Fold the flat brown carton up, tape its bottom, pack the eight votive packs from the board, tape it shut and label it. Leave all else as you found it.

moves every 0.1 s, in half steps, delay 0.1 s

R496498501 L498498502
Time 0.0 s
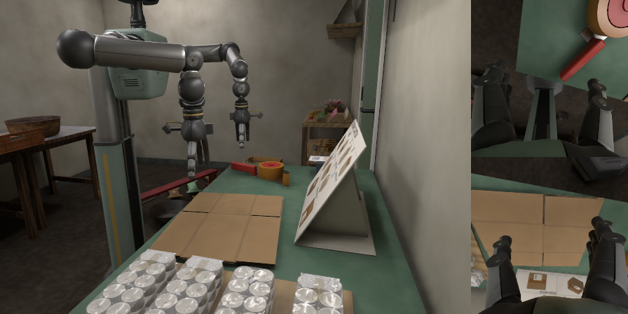C515 R465568475500600500504500600126t500425645i523574647m500574647r477574647e397482455 L501575591500600499495499400126t500576645i523426647m500426647r477426647e488475658

B500498500
B499493499
B498486499
B497479499
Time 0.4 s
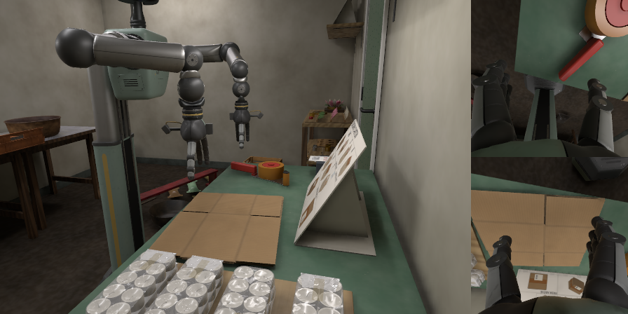C515 R465568473500600500504500600126t500425645i523574647m500574647r477574647e397482454 L501575590500600499495499400126t500576645i523426647m500426647r477426647e487475657

B496472498
B496465497
B495459497
B494454497
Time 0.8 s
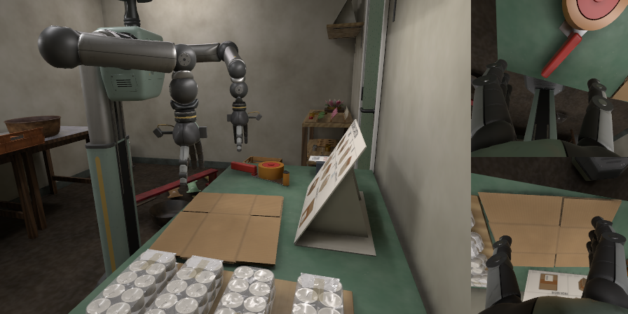C515 R462568459500600500505500600126t500425645i523574647m500574647r477574647e394483442 L499574575500600499494499400126t500576645i523426647m500426647r477426647e486475644

B493450497
B493447496
B493443496
B492440496
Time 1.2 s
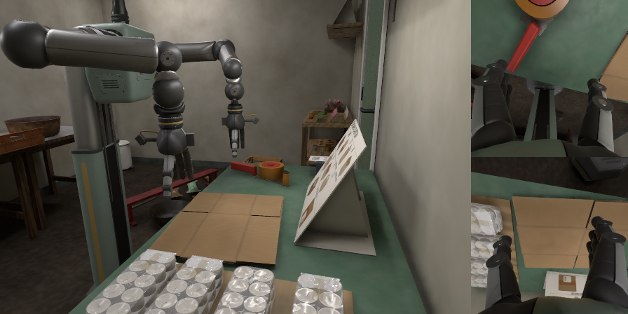C515 R456568436500600500506500600126t500425645i523574647m500574647r477574647e389483421 L494574552500600499493499400126t500576645i523426647m500426647r477426647e482475622

R496498499 B492440495
B492438495
B492438496
B492439496
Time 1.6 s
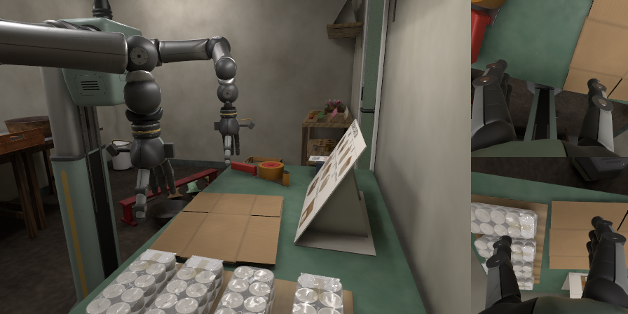C515 R449568408500600501507499600126t500425645i523574647m500574647r477574647e381482394 L489574523500600500492500400126t500576645i523426647m500426647r477426647e478475594

B492441495
B493444496
B494447496
B494453497
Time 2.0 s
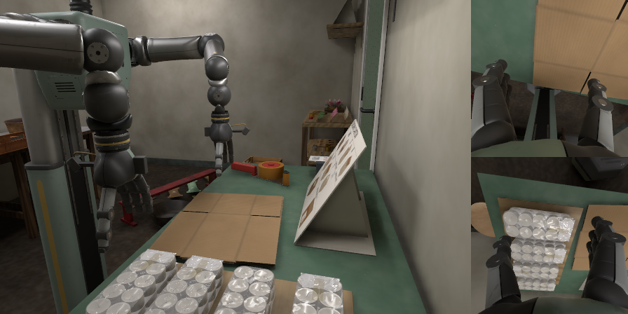C515 R442568381500600501509499600126t500425645i523574647m500574647r477574647e374482368 L483574496500600500490500400126t500576645i523426647m500426647r477426647e473475567

B494458497
B495462497
B496468497
B497475498
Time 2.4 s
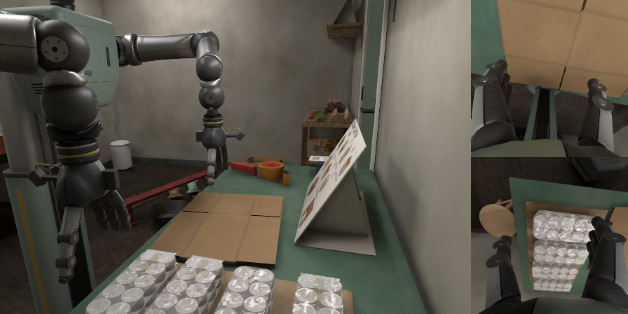C515 R437568363500600501510499600126t500425645i523574647m500574647r477574647e368482349 L479574478500600500489500401126t500576645i523426647m500426647r477426647e469475547

B497481499
B498488500
hold
hold
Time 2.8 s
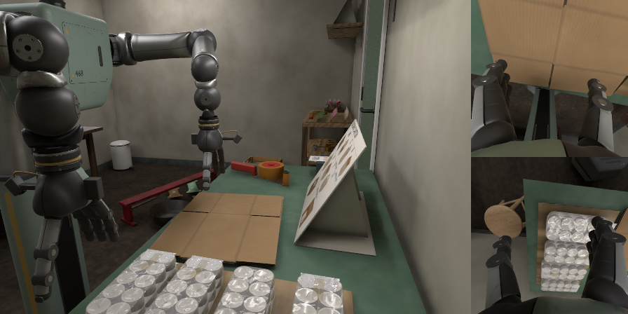C515 R435568355500600501510499600126t500425645i523574647m500574647r477574647e366482340 L477575470500600500489500401126t500576645i523426647m500426647r477426647e467475538

hold
hold
hold
hold
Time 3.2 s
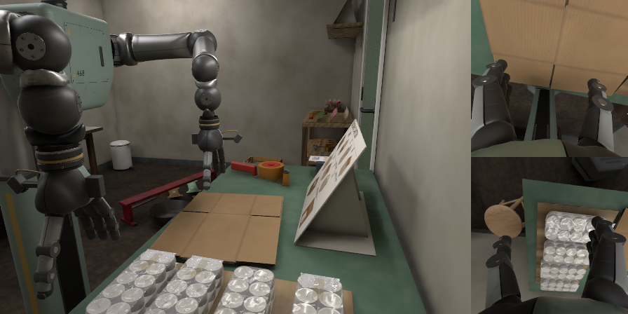C515 R435568356500600500510500600126t500425645i523574647m500574647r477574647e366482340 L477575471500600499489499401126t500576645i523426647m500426647r477426647e467475538

hold
hold
hold
hold
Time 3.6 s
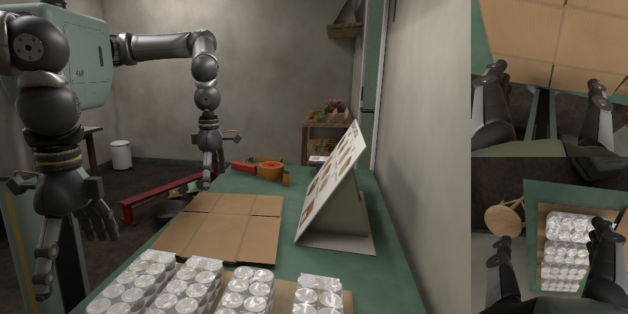C515 R435568356500600501510499599126t500425645i523574647m500574647r477574647e366482340 L477575470500600500489500401126t500576645i523426647m500426647r477426647e467475538

R496500501
R497502504500502498500
R499504506502504498500
R502506511503504496500e504504501 L498498502
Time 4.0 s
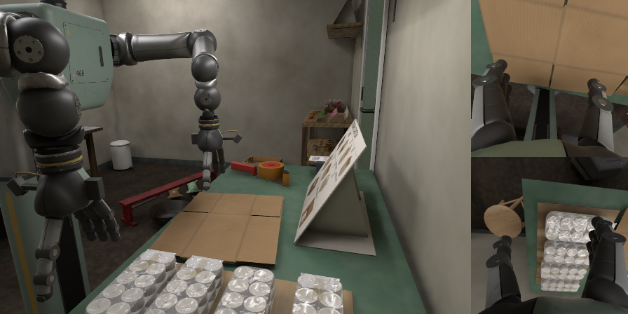C515 R435569356501600501511499599126t500425645i523574647m500574647r477574647e366483340 L477575470500600500489500401126t500576645i523426647m500426647r477426647e467475538

R504508513503506496500e498514502
R504510519505508497500e498520502
R506514522505506495500
R511516527505506495500
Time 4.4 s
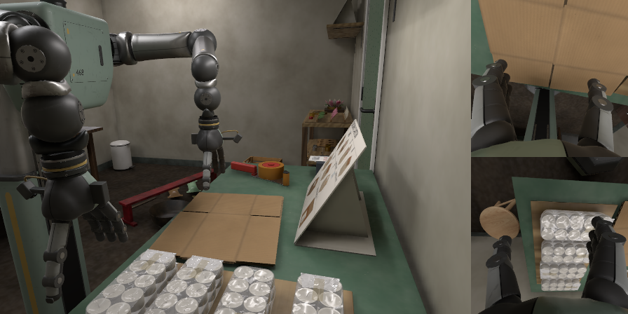C515 R437572359503600504516496599126t500425645i523574647m500574647r477574647e366485341 L477575470500600500489500401126t500576645i523426647m500426647r477426647e467474538

R517516530505508495500
R522516535507508493500e511532504
R524518543509506494500e513532505
R530514546507506493500e519534506
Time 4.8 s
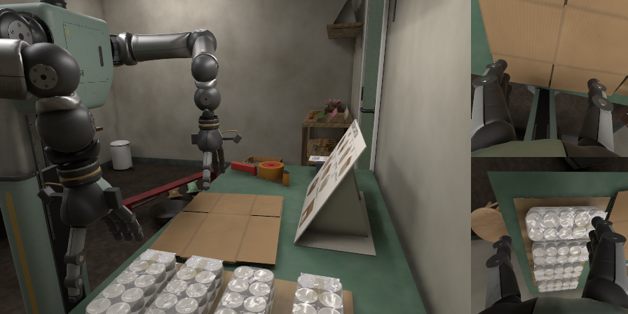C515 R442576366508599509521490597126t500425645i523574647m500574647r477574647e367491341 L477575470500600500489500401126t500576645i523426647m500426647r477426647e467475538

R535514553507506493500e525536507
R538512556508504491500e531536510
R542510559508502491500e535532511
R541506561505500493500e541526510
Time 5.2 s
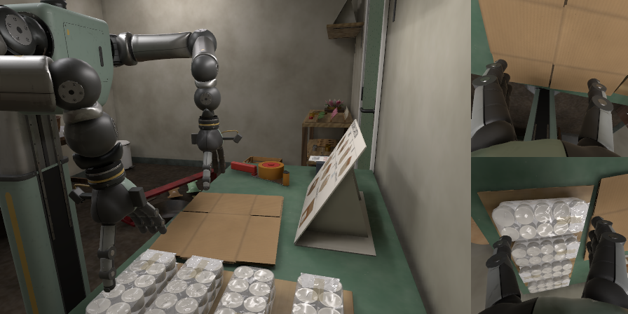C515 R450579378513598514523483596126t500425645i523574647m500574647r477574647e372498343 L477574470500600500489500401126t500576645i523426647m500426647r477426647e467475538

R543502563505500493500e545522511
R544498566505500493500e547518511
R543494563503498493500e549510511
R542492559502496492500e550508514
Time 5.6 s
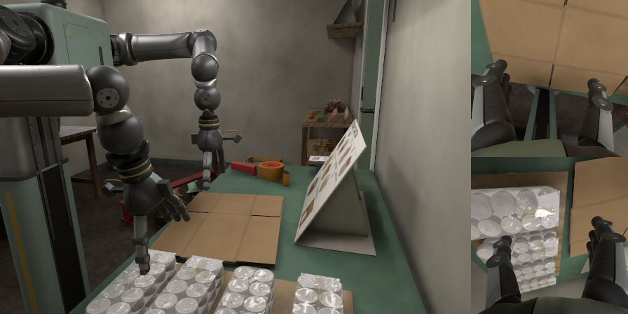C515 R460580391518597518522478595126t500425645i523574647m500574647r477574647e382503345 L477575470500600500489500401126t500576645i523426647m500426647r477426647e467475538

R540488557502496492500e548504513
R536488554500496492500e548500513
R536486548499498494500e548494513
R532484543499496494500e544492513
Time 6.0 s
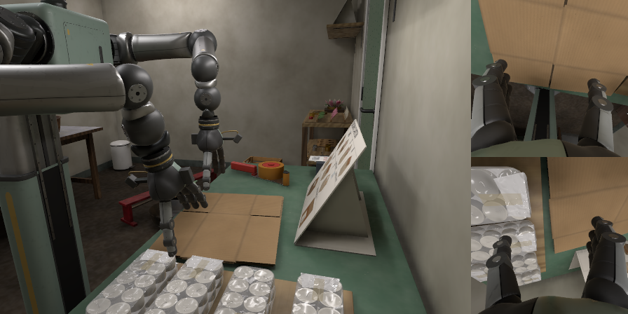C515 R469578403523596519518477596126t500425645i523574647m500574647r477574647e392503347 L477575470500600500489500401126t500576645i523426647m500426647r477426647e467475538

R528484536497496493500e540490512
R522486533497498493500e537488511
R519486526497498495500e533488510
R516488521497498495500e528492512
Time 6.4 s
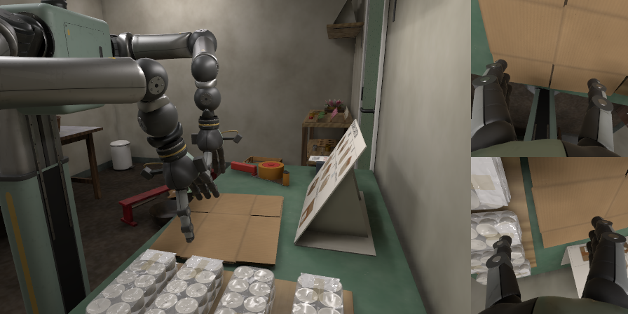C515 R476575410527595518515478596126t500425645i523574647m500574647r477574647e401501350 L477574470500600500489500401126t500576645i523426647m500426647r477426647e467475538

R513490517496498497500e521490506
R508492514498498498500e517488505
R504494509498498498500
R501494506
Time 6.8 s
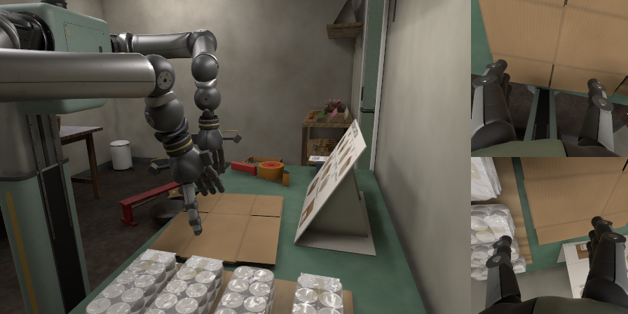C515 R479573413528595516513479597126t500425645i523574647m500574647r477574647e406498351 L477574470500600500489500401126t500576645i523426647m500426647r477426647e467475538

hold
hold
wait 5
R497512514 L509504540491480492500t500497500i500503500m500503500r500503500
R499528524 L518510577480458486500t500494500i500506500m500506500r500506500
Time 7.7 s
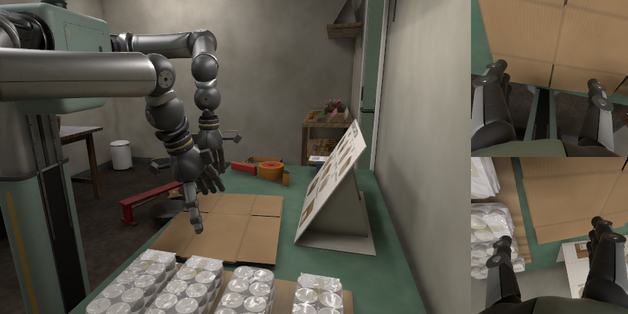C515 R479573414529594516513480597126t500425645i523574647m500574647r477574647e406498351 L477574470500600500489500401126t500576645i523426647m500426647r477426647e467475538

R502534531 L520512596477450483500t500491500i500509500m500509500r500509500
R505532529 L521510592477452483500t500489500i500510500m500510500r500510500
R502536521 L520510587477450481500t500490500i500511500m500511500r500511500
R499536514 L520510585479450482500t500492500i500511500m500511500r500511500
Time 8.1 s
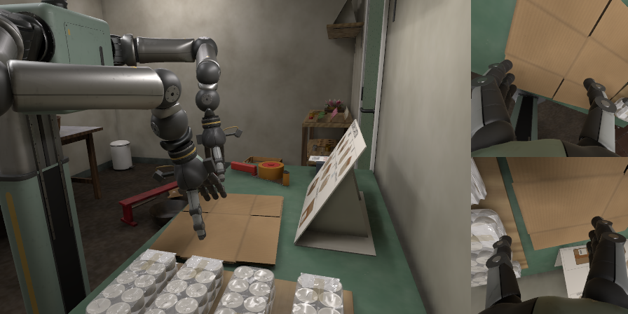C515 R480580419528595516513480597126t500425645i523574647m500574647r477574647e409502354 L483577488514598486522484404113t500567645i523436647m500436647r477436647e465479565

R498540510 L520512587479450484500t500494500i500511500m500511500r500511500
R499540506 L520512585477452483500t500494500i500511500m500511500r500511500
R499538504 L522512586477452481500t500494500i500511500m500511500r500511500e437524596
R497534504 L522512586479452482500t500493500i500511500m500511500r500511500e435522583
